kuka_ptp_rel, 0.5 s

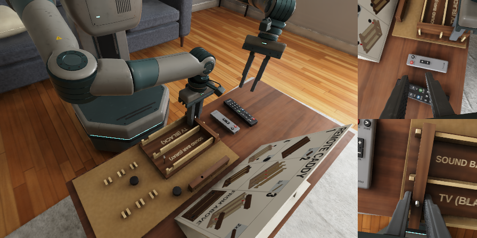R joints 74 7 -93 89 -106 85 82, 557 73 458, 1 0 -100, 2 -100 0, 24. L joints 72 55 -71 103 -89 73 -26, 632 258 592, 15 -40 -91, -94 -35 -1, 32. Torso joints 358. Camera 915 -307 1014, -52 44 -73, 62 79 3

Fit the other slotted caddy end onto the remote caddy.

R: PTP_REL {A1 3.53, A2 1.01, A3 2.49, A4 3.01, A5 3.08, A6 2.99, A7 0.93}
R: GRIP(31.8)
